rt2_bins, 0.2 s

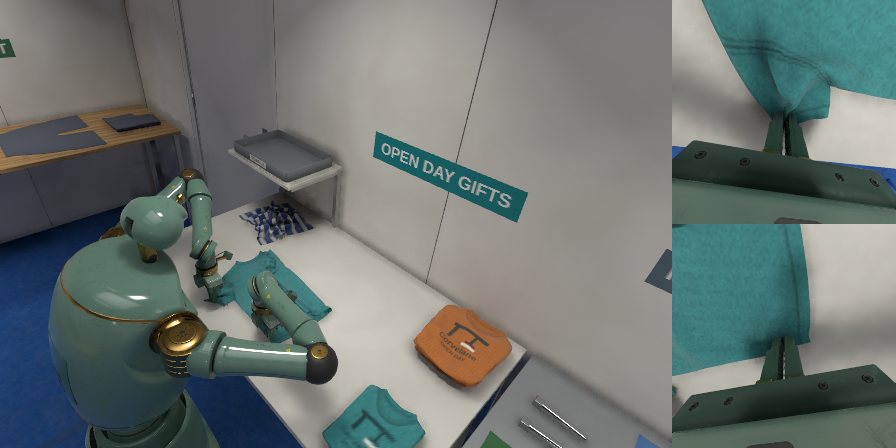R 398 -172 18, 6 0 -100, -1 -100 0, 4. L 331 86 15, 2 0 -100, -3 -100 0, 5. Base. Camera -7 -887 997, 56 61 -56, 76 -65 5

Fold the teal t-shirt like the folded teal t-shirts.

0 130 127 133 129 128 128 187 128 128 128 128 128 128 239 128 128 128
